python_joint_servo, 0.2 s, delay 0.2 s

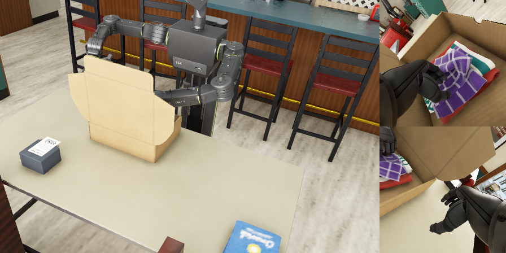R joints 114 96 -117 120 79 -52 13, 439 -388 188, 0 1 -100, 97 25 0, 59, tips 13 4 105, 17 75 105, 3 75 106, -10 75 103, -23 76 91. L joints 83 16 -104 84 98 -47 -27, 479 -62 74, 0 14 -99, 1 99 14, 24, tips 11 -21 104, 19 -57 106, 3 -57 106, -11 -57 102, -23 -58 92. Torso joints 731. Base. Camera 1622 604 1031, -76 -29 -58, -41 91 9
right.servo_j([1.996, 1.680, -2.051, 2.096, 1.377, -0.906, 0.222])
right.gripper.move(0.059)
right.move_thumb(0.013, 0.004, 0.105)
right.move_index(0.017, 0.075, 0.105)
right.move_middle(0.003, 0.075, 0.106)
right.move_ring(-0.010, 0.075, 0.103)
right.move_little(-0.023, 0.076, 0.091)
left.servo_j([1.445, 0.271, -1.808, 1.472, 1.705, -0.821, -0.470])
left.gripper.move(0.024)
left.move_thumb(0.011, -0.021, 0.104)
left.move_index(0.019, -0.057, 0.106)
left.move_middle(0.003, -0.057, 0.106)
left.move_ring(-0.011, -0.057, 0.102)
left.move_little(-0.023, -0.058, 0.092)
torso.move(0.731)
base.move(0.000, 0.000, 0.000)

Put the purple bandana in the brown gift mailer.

right.servo_j([1.997, 1.680, -2.050, 2.096, 1.378, -0.908, 0.221])
right.gripper.move(0.058)
right.move_thumb(0.013, 0.003, 0.105)
left.servo_j([1.436, 0.284, -1.847, 1.522, 1.652, -0.722, -0.375])
left.gripper.move(0.022)
left.move_thumb(0.012, -0.022, 0.105)
left.move_index(0.018, -0.056, 0.105)
left.move_middle(0.003, -0.056, 0.106)
left.move_little(-0.023, -0.059, 0.092)
